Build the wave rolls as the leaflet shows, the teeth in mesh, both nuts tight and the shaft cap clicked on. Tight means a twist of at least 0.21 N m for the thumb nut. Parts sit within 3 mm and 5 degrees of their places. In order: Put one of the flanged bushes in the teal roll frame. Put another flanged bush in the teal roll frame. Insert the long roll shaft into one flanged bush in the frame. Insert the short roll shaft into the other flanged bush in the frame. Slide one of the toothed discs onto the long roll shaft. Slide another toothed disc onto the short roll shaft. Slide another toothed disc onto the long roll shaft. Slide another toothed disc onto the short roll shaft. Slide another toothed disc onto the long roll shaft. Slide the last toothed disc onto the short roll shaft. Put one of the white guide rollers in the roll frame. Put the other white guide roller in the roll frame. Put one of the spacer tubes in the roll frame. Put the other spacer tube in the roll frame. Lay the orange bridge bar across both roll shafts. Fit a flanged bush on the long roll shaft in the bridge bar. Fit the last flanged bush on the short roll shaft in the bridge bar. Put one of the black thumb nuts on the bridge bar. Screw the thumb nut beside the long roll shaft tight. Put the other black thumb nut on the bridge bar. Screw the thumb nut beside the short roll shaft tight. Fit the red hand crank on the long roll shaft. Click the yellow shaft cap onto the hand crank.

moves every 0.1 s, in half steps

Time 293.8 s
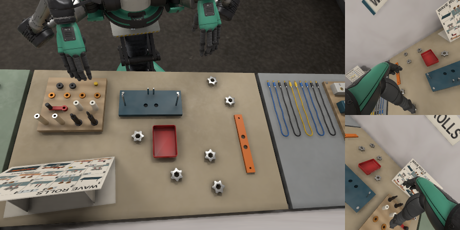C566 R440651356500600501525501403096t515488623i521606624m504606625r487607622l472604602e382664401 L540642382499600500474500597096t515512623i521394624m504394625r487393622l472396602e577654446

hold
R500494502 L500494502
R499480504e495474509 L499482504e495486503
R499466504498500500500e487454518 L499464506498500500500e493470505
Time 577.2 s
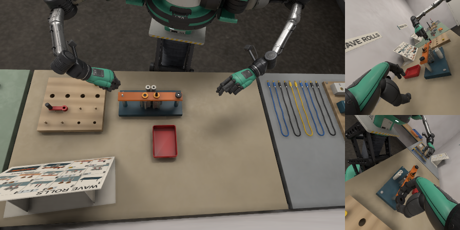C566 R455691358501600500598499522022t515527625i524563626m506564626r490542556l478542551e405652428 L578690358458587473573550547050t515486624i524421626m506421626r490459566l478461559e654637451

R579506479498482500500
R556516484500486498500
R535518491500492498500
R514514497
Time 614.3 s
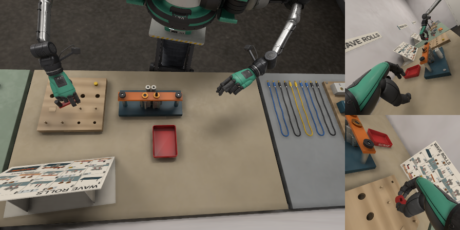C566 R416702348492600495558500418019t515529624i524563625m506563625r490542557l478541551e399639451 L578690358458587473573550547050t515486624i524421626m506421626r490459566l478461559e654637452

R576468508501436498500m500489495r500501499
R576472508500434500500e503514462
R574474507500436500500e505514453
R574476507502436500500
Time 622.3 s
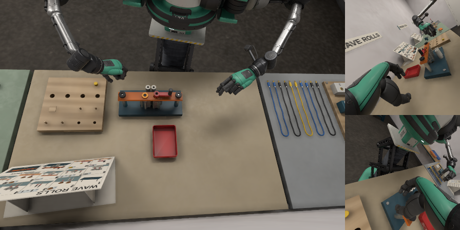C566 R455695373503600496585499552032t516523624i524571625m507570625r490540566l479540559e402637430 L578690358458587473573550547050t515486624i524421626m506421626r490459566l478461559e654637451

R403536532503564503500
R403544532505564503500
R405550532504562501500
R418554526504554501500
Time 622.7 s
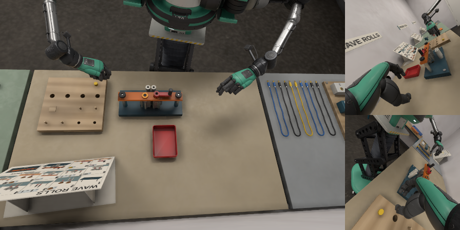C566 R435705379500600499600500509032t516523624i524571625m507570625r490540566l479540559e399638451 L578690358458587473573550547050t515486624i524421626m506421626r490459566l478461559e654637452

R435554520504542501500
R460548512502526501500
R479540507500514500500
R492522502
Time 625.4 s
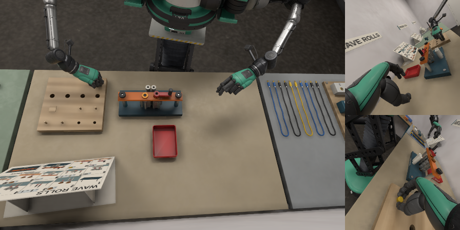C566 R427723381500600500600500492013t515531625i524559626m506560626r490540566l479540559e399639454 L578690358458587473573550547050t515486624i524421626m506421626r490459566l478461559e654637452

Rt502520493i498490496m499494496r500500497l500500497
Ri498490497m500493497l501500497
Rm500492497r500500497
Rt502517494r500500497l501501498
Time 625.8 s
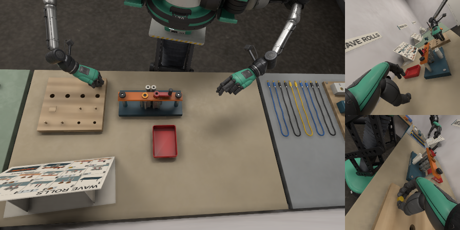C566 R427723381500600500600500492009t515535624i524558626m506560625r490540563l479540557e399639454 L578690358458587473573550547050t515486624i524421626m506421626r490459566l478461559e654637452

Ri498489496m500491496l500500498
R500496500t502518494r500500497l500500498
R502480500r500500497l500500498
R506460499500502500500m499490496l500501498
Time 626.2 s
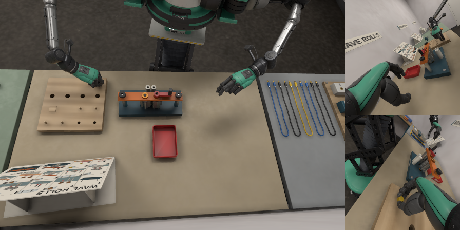C566 R427721381500600500600500492009t514535624i524558626m506560625r490540560l479540554e399639455 L578690358458587473573550547050t515486624i524421626m506421626r490459566l478461559e654637452

R519440495500504500500t503519493i497489496r500501498l500501498
R536428489500506500500t503520493r500501498l500501498
R555424482501508498500m500490495
R572428476501510498500t503521492i498488495r499501499l500501499
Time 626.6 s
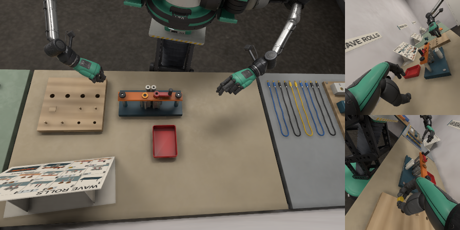C566 R434707379500600500599500487009t515535624i523558626m506559625r490541557l478541552e399637458 L578690358458587473573550547050t515486624i524421626m506421626r490459566l478461559e654637452

R584436471501512498500t503522492i498487495m500489495
R589446470501514498500t503523491r500501499
R593452469501514496500r500502499
R595458468499514496500
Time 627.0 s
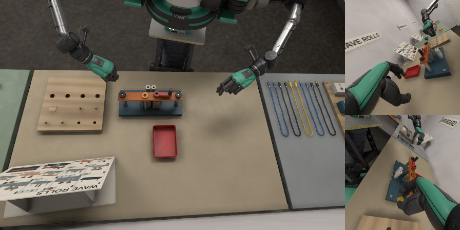C566 R453695373502600501598498478008t515535624i524557625m506559625r490542556l478542551e399637452 L578690358458587473573550547050t515486624i524421626m506421626r490459566l478461559e654637451

R599464468499516496500
R601470467499516496500e505494435
R601474467499516496500
R601478465499516496500
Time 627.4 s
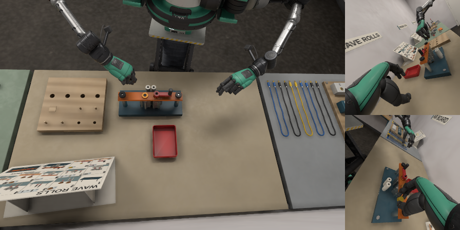C566 R473689366504600500594496468008t515535624i524557625m506559625r490543556l478542551e400636439 L578690358458587473573550547050t515486624i524421626m506421626r490459566l478461559e654637452

R601486467499516496500
R599490466499514496500
R589498470500514498500
R578506473500512498500e530494431
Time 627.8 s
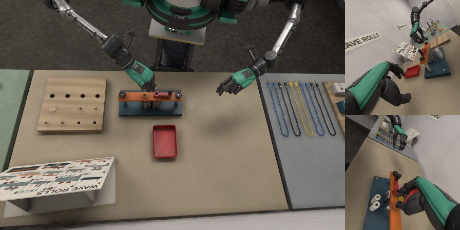C566 R494687359506600500591494458008t515535624i524557625m506559625r490543556l478542551e405636422 L578690358458587473573550547050t515486624i524421626m506421626r490459566l478461559e654637452

R555514480498510499500
R532518488498506499500
R512516497
R502506500
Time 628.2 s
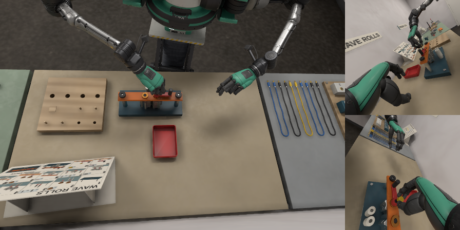C566 R503690357507600499589493454008t515535624i524557625m506559625r490543556l478542551e409636415 L578690358458587473573550547050t515486624i524421626m506421626r490459566l478461559e654637451

hold
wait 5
R500500500
hold
hold
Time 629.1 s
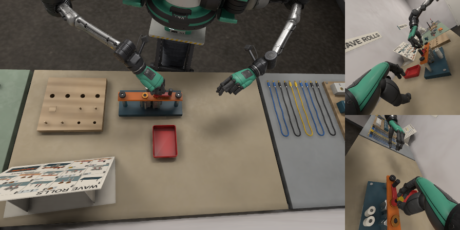C566 R502690356507600499588493454008t515535624i524557625m506559625r490543556l478542551e408636415 L578690358458587473573550547050t515486624i524421626m506421626r490459566l478461559e654637452

R500502502492500502500
R502504508480500509500
R502506510476500510500
R504504507483500506500
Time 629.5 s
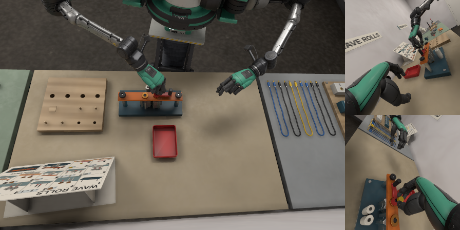C566 R503691357503599488589492455008t515535624i524557625m506559625r490543556l478542551e408636416 L578690358458587473573550547050t515486624i524421626m506421626r490459566l478461559e654637451

R503506503492500502500
R500506500t502522491m500488494
R500508500
R500506500
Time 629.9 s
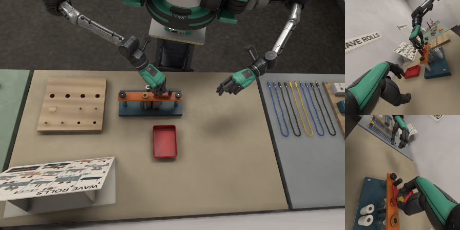C566 R503692357502599485589491455009t514535624i525557625m507559625r490543556l478542551e408637417 L578690358458587473573550547050t515486624i524421626m506421626r490459566l478461559e654637452

R500508500
R500508500
R500510500
R500510500
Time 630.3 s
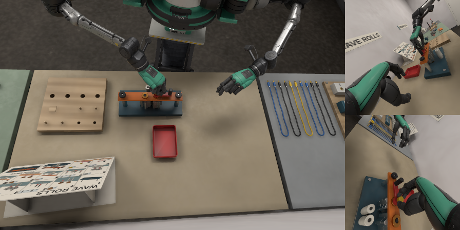C566 R503693357502599485589491455009t514535624i524556625m507559625r490543556l478542551e408637416 L578690358458587473573550547050t515486624i524421626m506421626r490459566l478461559e654637452

R499512502
R499514502t504523492
R498514500
R500514500
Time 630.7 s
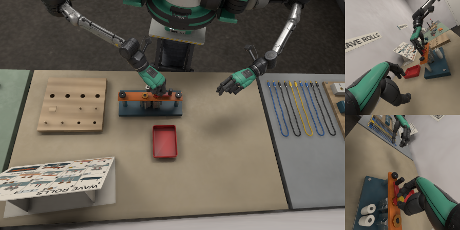C566 R503694357502599484589491455008t514535624i524556625m507560625r490543556l478542551e408638416 L578690359458587473573550547050t515486624i524421626m506421626r490459566l478461559e654637451

hold
R500500498500500500500
R498500500
hold
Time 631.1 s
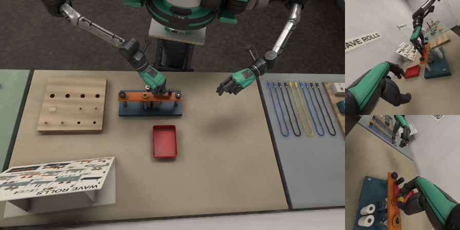C566 R503694357502599484589490455008t514534624i524555625m507559625r490543556l478542551e408638417 L578690358458587473573550547050t515486624i524421626m506421626r490459566l478461559e654637451

hold
hold
hold
R498500500502500501500
R498498500
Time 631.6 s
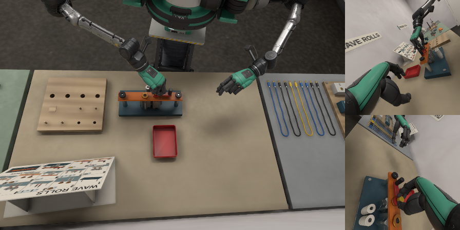C566 R503694357502599485589491455008t514534624i524555625m507560625r490543556l478542551e408638417 L578690358458587473573550547050t515486624i524421626m506421626r490459566l478461559e654637452

R500498500t505523491i497490496
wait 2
Rt503518494i498492497m499490495
R500502500t501506498i499497499m499497498
Rt500499500i500501500m500501500
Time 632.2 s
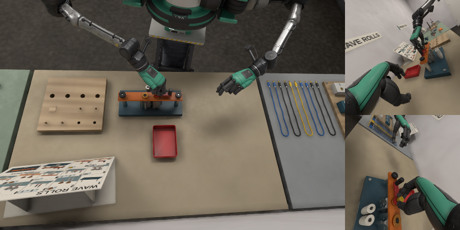C566 R503694357502599485589491455009t514534624i524556625m507560625r490543556l478542551e408638416 L578690358458587473573550547050t515486624i524421626m506421626r490459566l478461559e654637452

Rt500499500i500501500
Rt500498500i500502500m501502500
Rt500498500i500502500m500502500
Rt501495500i500507500m500505500r500499501l500499501
Rt501492500i500512500m500510500r500497503l500500503
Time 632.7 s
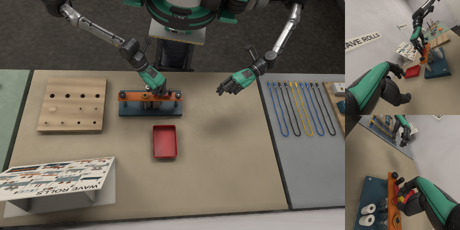C566 R503694357502599485589491455017t514530624i524560625m507564625r490543556l478542551e408638416 L578690358458587473573550547050t515486624i524421626m506421626r490459566l478461559e654637452

Ri500509500m500507500r500498506l500499504
R500496500t500496500m499502500l501497504
R500480502t500499500r500500503l501498504
R496462501i499500500r500500502l501499504
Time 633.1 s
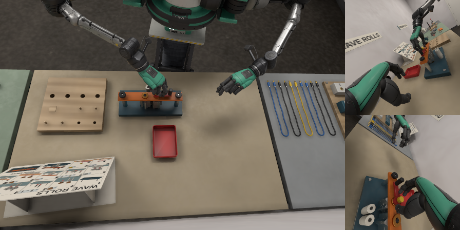C566 R503693357502599485589491455030t515524624i524569625m506570625r490540562l479539556e408637416 L578690358458587473573550547050t515486624i524421626m506421626r490459566l478461559e654637452

R482446502500502500500r500500502
R464438505502502500500r500500502
R434442510504504501500r500500502l500500501
R411450514506506501500r500500502
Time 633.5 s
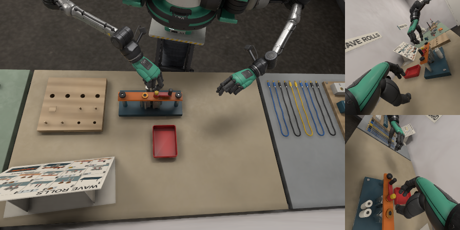C566 R495681358501599486588492453030t515524624i523569625m506569625r490540564l479539559e404634424 L578690358458587473573550547050t515486624i524421626m506421626r490459566l478461559e654637452

R397454515506506501500
R395454516506506501500
R397456515506506501500
R400458514508506500500
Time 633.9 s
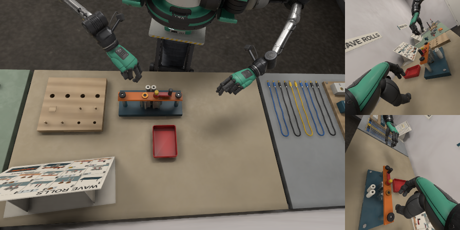C566 R474672362501599489586494449030t515524624i523569625m506569625r490540566l479539559e399634442 L578690358458587473573550547050t515486624i524421626m506421626r490459566l478461559e654637452

R410462512506506501500
R422466509506506501500
R440474506
R456482505504502501500
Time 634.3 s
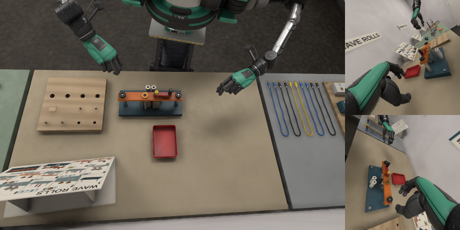C566 R458665364501600493584496446030t515524624i523569625m506569625r490540566l479539560e399634451 L578690358458587473573550547050t515486624i524421626m506421626r490459566l478461559e654637452

R478492501
R492498500
R500500500
hold
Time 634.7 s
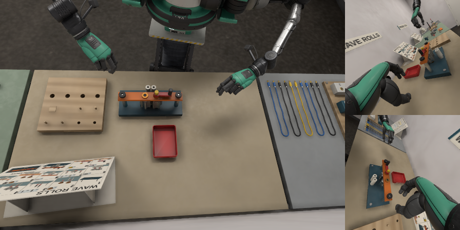C566 R455664364500600494584497445030t515524624i523569625m506569625r490540566l479539560e399634452 L578690358458587473573550547050t515486624i524421626m506421626r490459566l478461559e654637452

hold
hold
hold
hold
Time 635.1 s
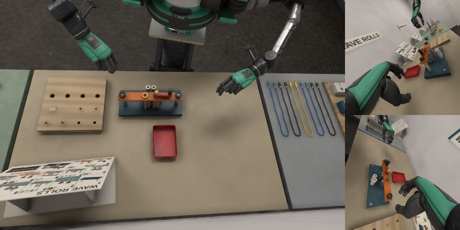C566 R455664364500600494584497445030t515524624i523569625m506569625r490540566l479539559e399634452 L578690358458587473573550547050t515486624i524421626m506421626r490459566l478461559e654637452

hold
hold
hold
hold
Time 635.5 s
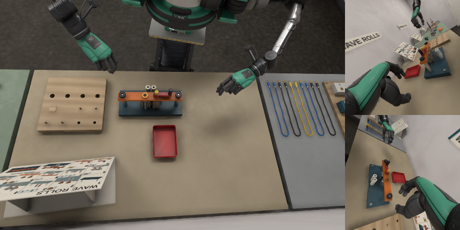C566 R455664364500600494584497445030t515524624i523569625m506569625r490540566l479539559e399634452 L578690358458587473573550547050t515486624i524421626m506421626r490459566l478461559e654637452

done
